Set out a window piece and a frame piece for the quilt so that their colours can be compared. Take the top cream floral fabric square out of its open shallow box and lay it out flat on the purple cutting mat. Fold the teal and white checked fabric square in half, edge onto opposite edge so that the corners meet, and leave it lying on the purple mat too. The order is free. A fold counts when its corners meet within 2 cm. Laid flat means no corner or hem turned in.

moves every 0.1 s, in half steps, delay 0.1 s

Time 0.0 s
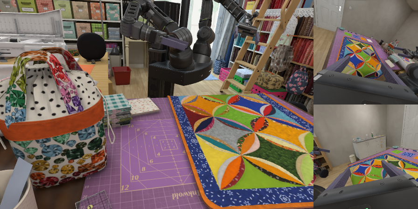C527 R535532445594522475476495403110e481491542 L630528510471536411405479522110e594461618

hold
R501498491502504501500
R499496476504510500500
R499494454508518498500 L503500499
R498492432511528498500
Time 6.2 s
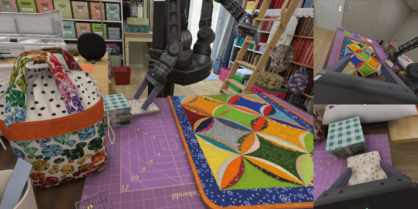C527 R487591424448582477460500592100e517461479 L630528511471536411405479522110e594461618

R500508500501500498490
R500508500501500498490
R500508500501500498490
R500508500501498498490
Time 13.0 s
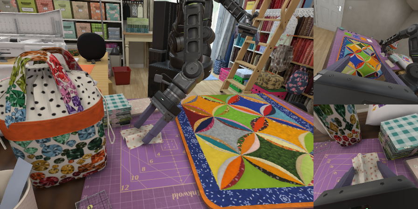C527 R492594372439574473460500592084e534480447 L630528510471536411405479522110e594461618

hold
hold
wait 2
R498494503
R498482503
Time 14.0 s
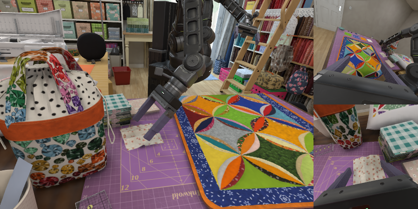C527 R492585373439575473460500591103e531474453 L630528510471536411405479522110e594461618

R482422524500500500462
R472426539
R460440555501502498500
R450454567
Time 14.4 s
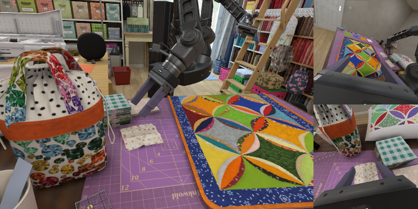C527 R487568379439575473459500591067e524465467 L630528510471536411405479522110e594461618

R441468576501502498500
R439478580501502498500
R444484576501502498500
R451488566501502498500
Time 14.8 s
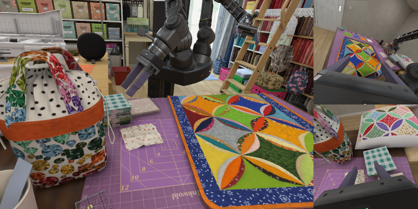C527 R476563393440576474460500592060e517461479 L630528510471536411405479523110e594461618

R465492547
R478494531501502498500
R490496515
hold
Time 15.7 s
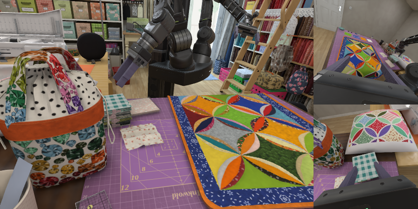C527 R468561405441577475461500592060e514459490 L630528510471536411405479522110e594461618

hold
hold
hold
R490514494
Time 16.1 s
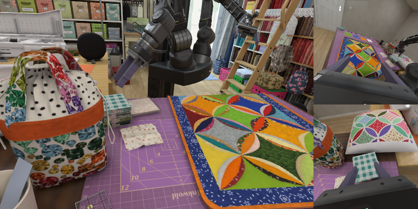C527 R468561405441577475461500592060e514459490 L630528510471536411405479522110e594461618

R477530488
R467546481
R462552478500498500500
R472548484
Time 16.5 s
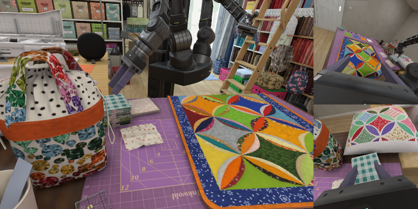C527 R462568401441577475461500592060e516460482 L630528510471536411405479522110e594461618

R485540493
R496528500
R500518500
R502510501
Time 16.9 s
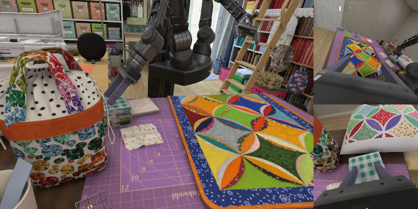C527 R459577399441577475461500592060e518463472 L630528510471536411405479522110e594461618

hold
hold
R500506500500500500490
R500504500500500500490
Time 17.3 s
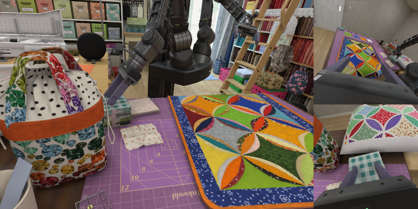C527 R459577399441576475461500592060e518464472 L630528510471536411405479522110e594461618

R502504501501500498490
hold
R500504500500500500490
R500504500500500500490
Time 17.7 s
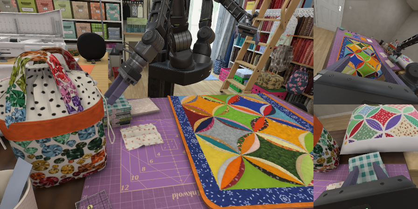C527 R459577399440576475461500592051e518464472 L630528510471536411405479522110e594461618

R502504501501500498490
R500504500501500498490
R499504502500500500490
R501504503500500500490
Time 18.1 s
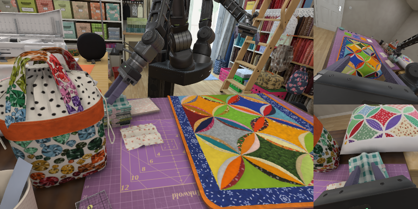C527 R459577399441576475461500592037e518464472 L630528510471536411405479522110e594461618

R502504501500500500490
R502504501501500498490
R502504501501500498490
R502504501500500500490
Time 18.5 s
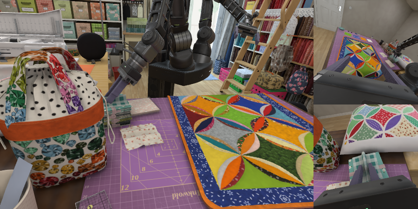C527 R459577399441576475461500592018e518464472 L630528510471536411405479522110e594461618

R502504501500498500493
R502504501501498498494
R501504503501500498500
R501504503500500500495
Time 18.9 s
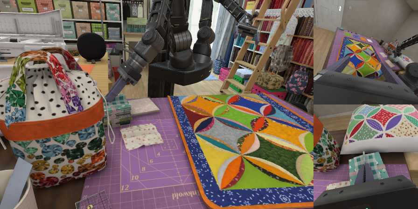C527 R459577399441576474461500592004e518464472 L630528510471536411405479522110e594461618

hold
hold
R502488501
R502470501
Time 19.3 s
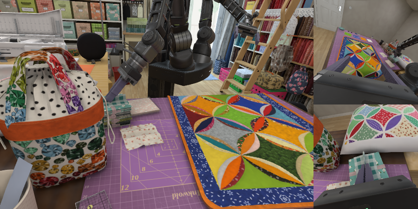C527 R459576399441576474460500592002e518463473 L630528510471536411405479522110e594461618

R502446497
R507434493
R510442488
R511458486
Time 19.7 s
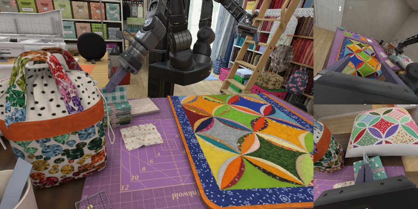C527 R460564398441576474460500592002e516461481 L630528510471536411405479522110e594461618

R508478491
hold
hold
hold
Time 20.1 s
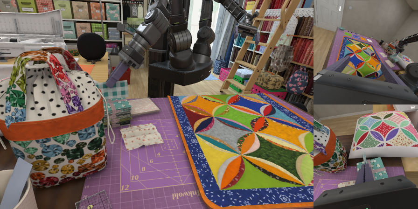C527 R461561396441576474460500592002e516460482 L630528510471536411405479522110e594461618

hold
hold
hold
hold
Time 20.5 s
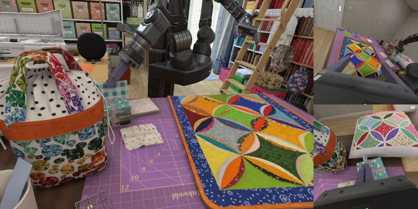C527 R461561396441576474460500592002e516460482 L630528510471536411405479522110e594461618

hold
R510500488
R526500471499498502500
R547500449498496506500
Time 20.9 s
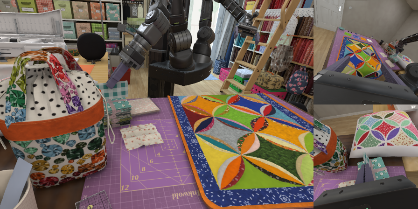C527 R463561394441576474460500592002e516461481 L630528510471536411405479522110e594461618

R560502432497494508500
R569506423495492508500
R566510423495492508500
R558526425496492507500
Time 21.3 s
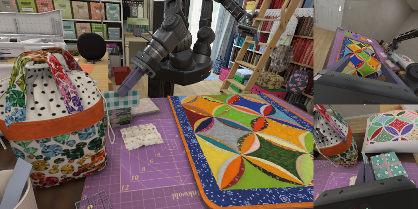C527 R476562379438572470456500590002e521464470 L630528510471536411405479522110e594461618

R549542427496494507500
R542556427496494507500
R538562429497494505500
R536560433497494505500
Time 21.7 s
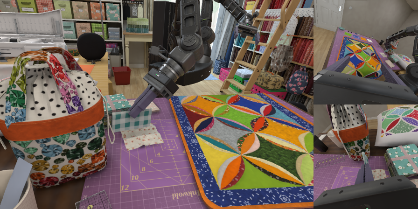C527 R488575361435568465452499588002e532476451 L630528510471536411405479522110e594461618

R537552436
R536544437497496501500
R536536437
R532528442
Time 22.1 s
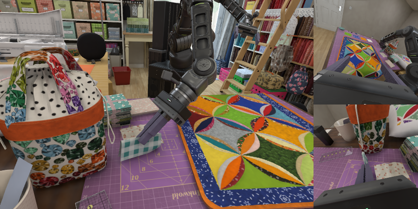C527 R496585346435567463450500587002e539490439 L630528510471536411405479522110e594461618

R532524447
R529522452
R523520460
R516512472
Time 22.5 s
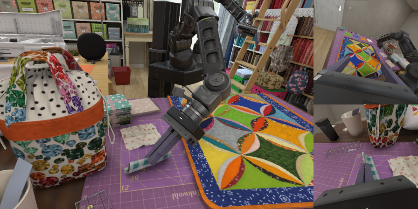C527 R502591336435567463450500587002e541499434 L630528510471536411405479522110e594461618

R511506483500500500540
R506502494500500500540
R500498500498500499540
R499498502498500499540
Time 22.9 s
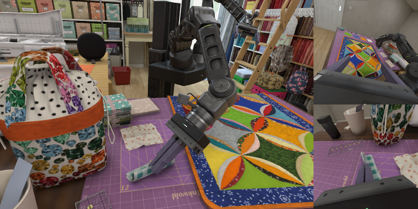C527 R504592333435567463450500587002e542506432 L630528510471536411405479522110e594461618

R498498503500500500540
R501498503500500500534
hold
hold
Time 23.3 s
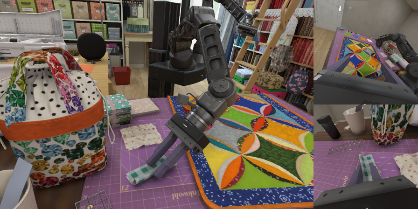C527 R504592333436567463450500587034e542506432 L630528510471536411405479522110e594461618

hold
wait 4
R498496503
hold
R498496503
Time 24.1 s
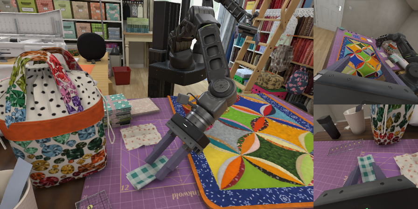C527 R504592333436567463450500587045e542506432 L630528510471536411405479522110e594461618

hold
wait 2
R502486504
R506474506499500502540
R515456514499500502540
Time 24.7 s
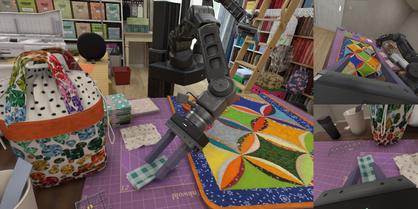C527 R503591333436567463450500587045e542505432 L630528510471536411405479522110e594461618

R524442525500500500540
R533436540500500500540
R543436556500500500540
R552438567500500500540
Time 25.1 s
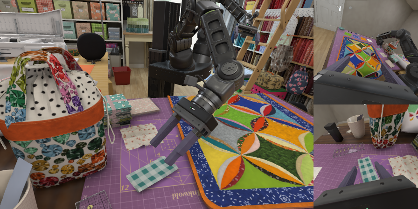C527 R509581338435566463450500587068e543494437 L630528510471536411405479522110e594461618

R554440571500500500533
R554444571
R549450565
R536462547
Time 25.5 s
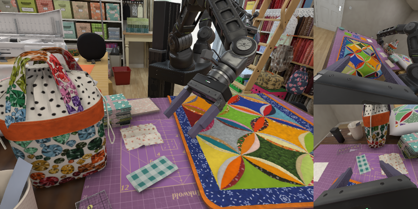C527 R520568353436566462449501586103e543479448 L630528510471536411405479522110e594461618

R523476531
R511488516
hold
hold
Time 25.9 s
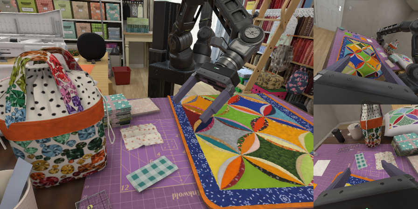C527 R526562360436566462450500586110e542474453 L630528510471536411405479522110e594461618

hold
hold
hold
hold
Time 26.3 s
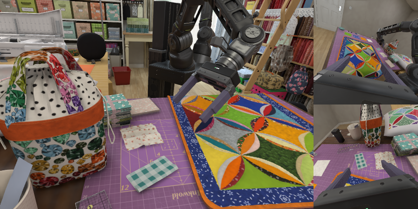C527 R526562360435566462450500586110e542474453 L630528510471536411405479522110e594461618

hold
hold
hold
hold
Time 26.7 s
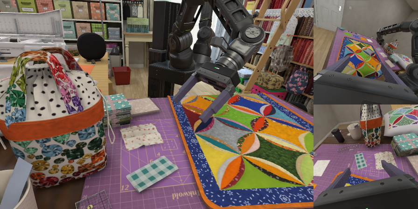C527 R526562360435566462450500587110e542474453 L630528510471536411405479522110e594461618

done
